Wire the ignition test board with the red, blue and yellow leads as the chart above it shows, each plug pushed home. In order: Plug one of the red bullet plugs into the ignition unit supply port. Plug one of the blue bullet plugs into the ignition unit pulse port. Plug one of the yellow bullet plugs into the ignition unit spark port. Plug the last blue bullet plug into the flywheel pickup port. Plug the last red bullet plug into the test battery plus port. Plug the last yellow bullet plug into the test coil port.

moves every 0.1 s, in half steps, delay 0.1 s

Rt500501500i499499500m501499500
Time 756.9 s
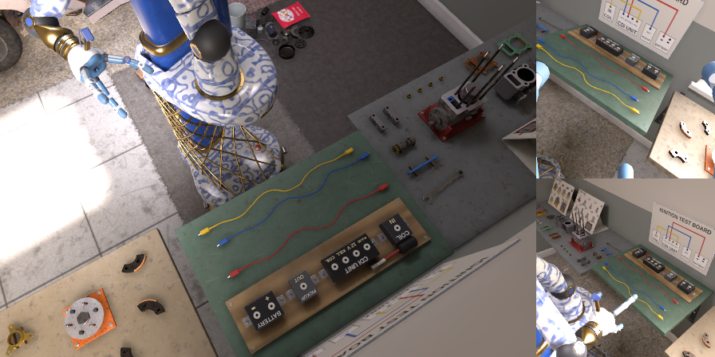C567 R409667381575533443436517425142t500418647i571541647m429541647e420607457

Rt500503500i495497501m505497501
Rt500521506i480488506m520488506
Rt500530507i480488505m520488505
Rt500530506i480488504m520488504
Rt500525501i479488501m521488501
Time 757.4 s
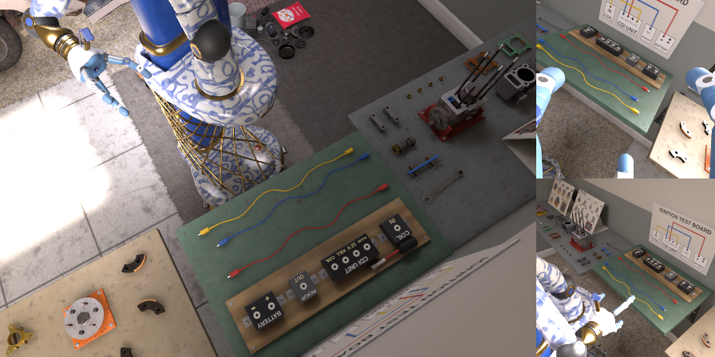C567 R409667381575533443436517425112t500436652i556532651m444532651e420607457

Rt500517500i479489500m521489500
Rt500513498i481489498m519489498
Rt500511497i486492497m514492497
Rt500511495i490494496m510494496
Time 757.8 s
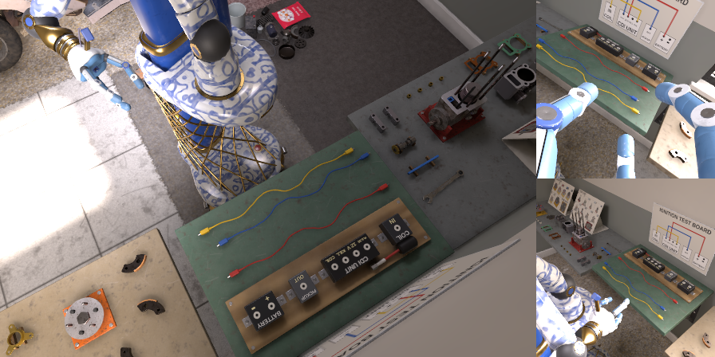C567 R409667381575533443436517425058t500463653i532519652m468519652e420607457

Rt500511494i493496496m507496496
Rt500507496i495497497m505497497
hold
hold
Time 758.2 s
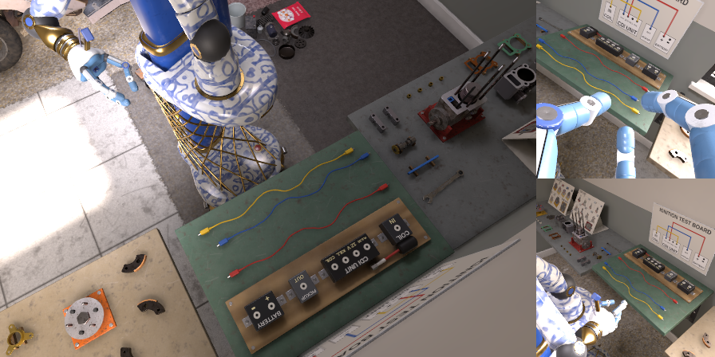C567 R409667381575533443436517425032t500477647i521512647m479512647e420607457

B503500495
B512501481
B524502463
B534502448
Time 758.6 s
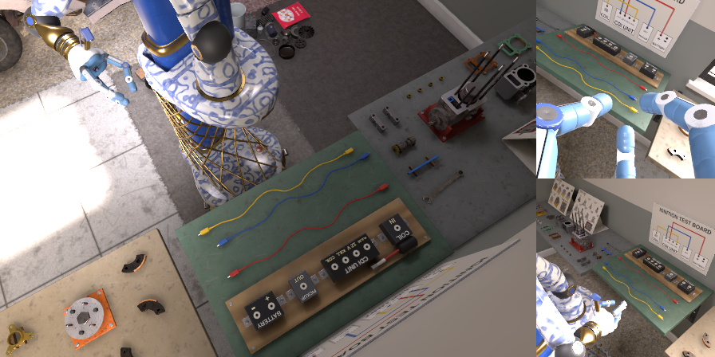C567 R409667381573533440433517428030t500477647i520512647m480512647e422607456

B540502438
B542502434
B540502436
B535501445
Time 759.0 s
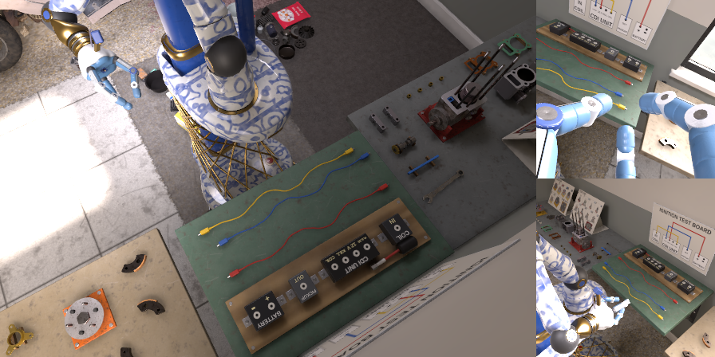C567 R412667377561533428421517440030t500477647i520512647m480512647e437607450

B526501459
B515501477
hold
hold
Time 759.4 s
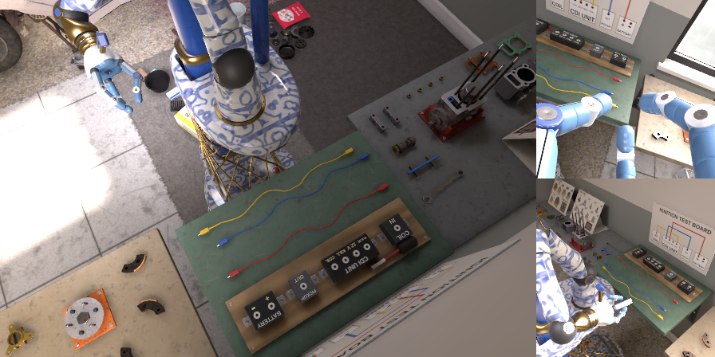C567 R413667375554533423416517449030t500477647i520512647m480512647e446607444

hold
hold
hold
R501498494
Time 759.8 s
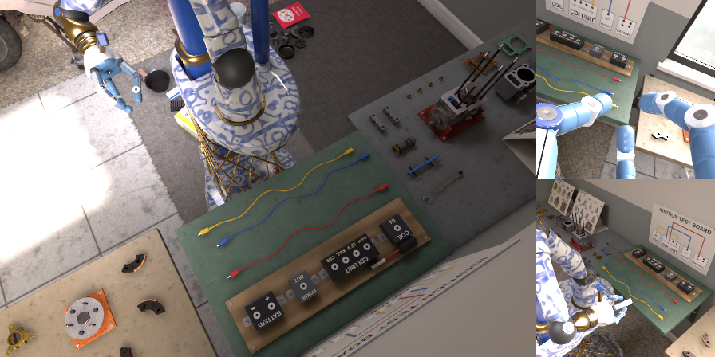C567 R412667375554533423416517449030t500477647i520512647m480512647e446607444

R504492480503498503500
R511486461509494506500
R519482441512492509500e514482464
R530480421514490511500e518478457
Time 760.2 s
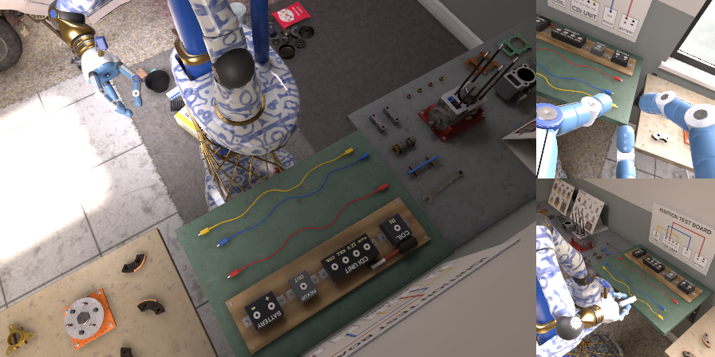C567 R414665370555538426417517447030t500477647i520512647m480512647e447605440

R544480403516488512500e525474444
R561484384520486513500e533472427
R582492373524484513500e541472417
R606506366526484514500e549474409
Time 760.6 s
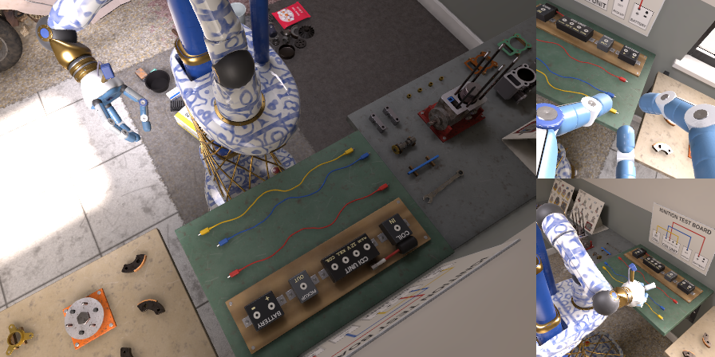C567 R424662349558552437421517441030t500477647i520511647m480511647e452600429

R631524363528482514500
R656546369530480513500
R680570382532480511500
R698594405535480510500e570508397
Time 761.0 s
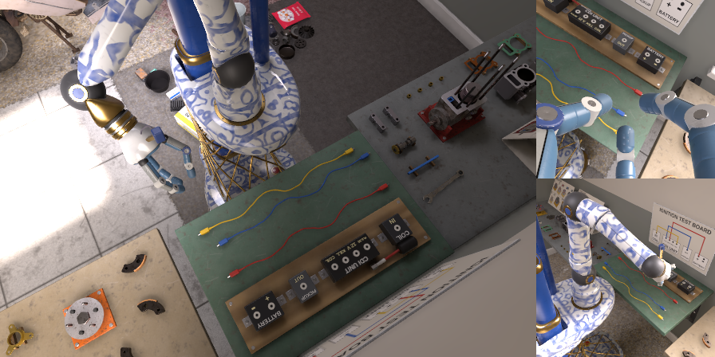C567 R453669322559570459428523434030t500477647i520511647m480511647e464595408

R710614432537482510500e571518401
R709628463538484506500e570526405
R708630493538486504500e571534411
R697626515538490502500e565540420
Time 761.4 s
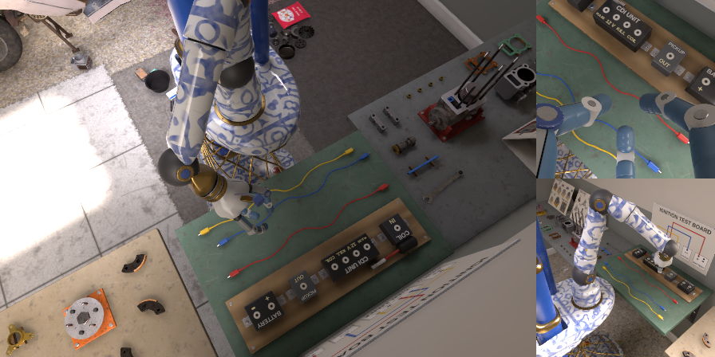C567 R497694310558581488435537433030t500477647i520511647m480511647e480599386

R687614534536494502500e559542429
R673600549535498500500e551544438
R661586560533500497500e543544444
R647570566534502495500e536544449
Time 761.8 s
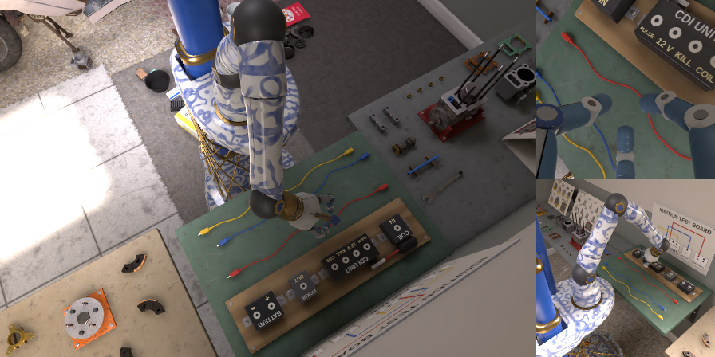C567 R535717319556582513437553443030t500477647i520511647m480511647e493608370

R630554568532502495500e530540456
R612542568528502494500e522536464
R593530562524504493500e517532471
R573520551520504494500e513524476
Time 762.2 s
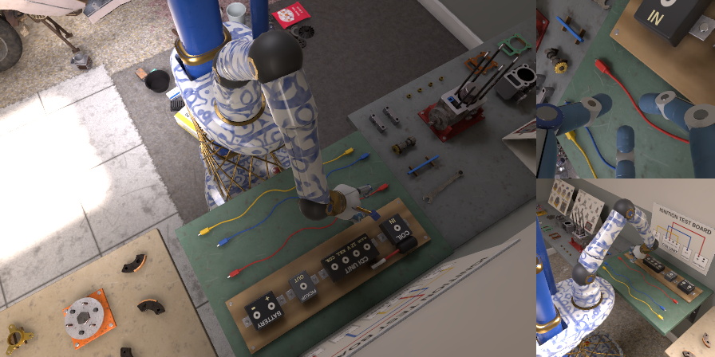C567 R561728333558575530438565456030t500477647i520511647m480511647e500617361

R553512538515504497500e510518484
R533506526509502498500e505510489
Re499506496
R503498503
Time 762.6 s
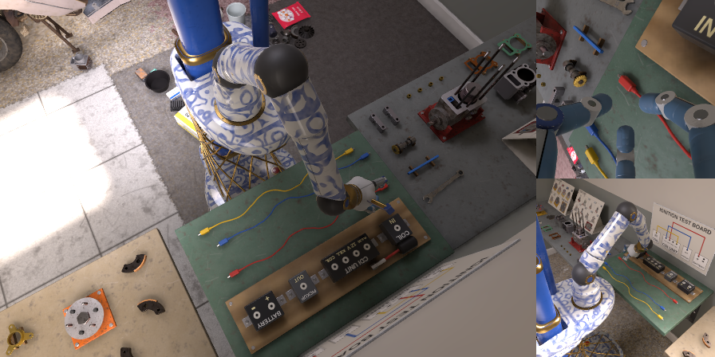C567 R571730341560571536439570464030t500477647i520511647m480511647e503621357

hold
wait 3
R498500500
hold
R498500498
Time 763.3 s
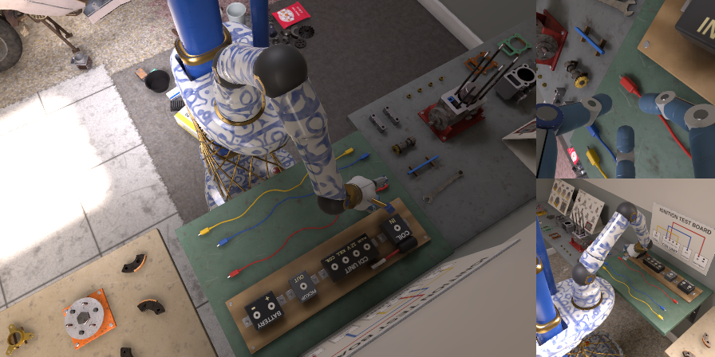C567 R571730341561571536439570464030t500477647i520511647m480511647e503621357

hold
hold
R512514511
R522526519500502500500
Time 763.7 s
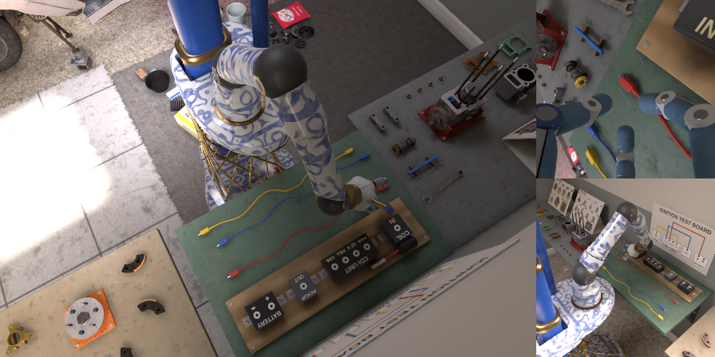C567 R571730340561571536439570464030t500477647i520511647m480511647e502621357

R526532520
R521526517
R512514511
hold
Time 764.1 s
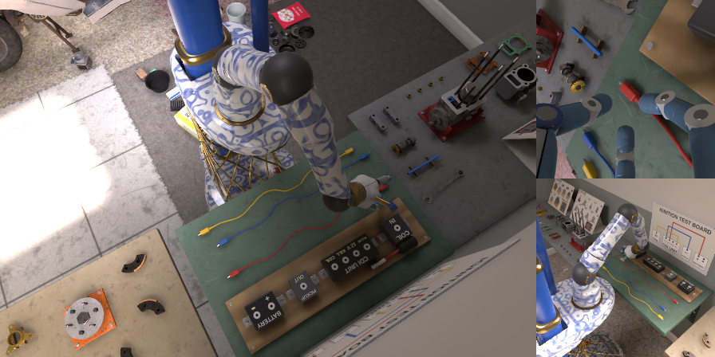C567 R575736344561571536439571464030t500477647i520511647m480511647e506624355

hold
hold
R513512507
R526524514
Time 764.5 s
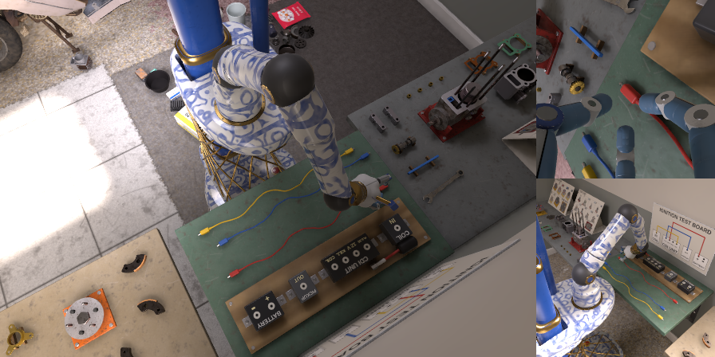C567 R576737345561571535439570464030t500477647i520511647m480511647e506625355

R529530517
R524530513
R514526509
R505520503
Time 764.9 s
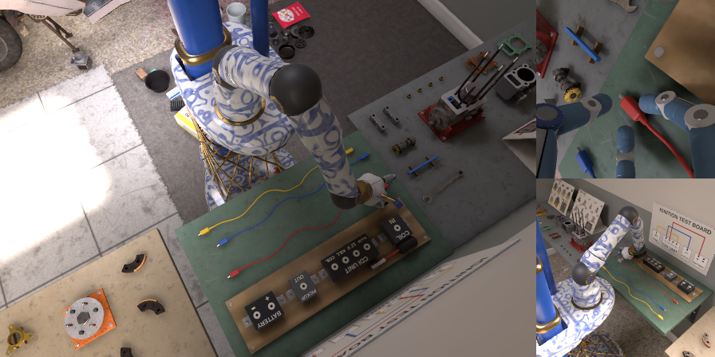C567 R582743348561571536439571464030t500477647i520511647m480511647e510629354

hold
R500504500
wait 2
R500504500t500503500i498501500m503501500
R500506500t500505500i496499500m504499500
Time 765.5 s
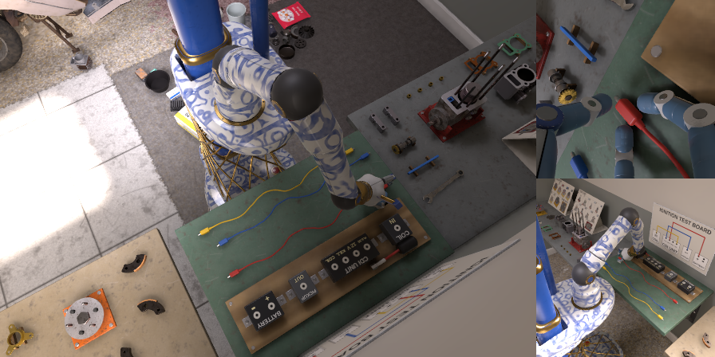C567 R582745348561571535439571464028t500477647i520510646m480510646e510631352

R500506500t500505500
R500506500t500505500i496500501m504500501
Rt500505500i496500501m504500501
Rt500505500m504500501
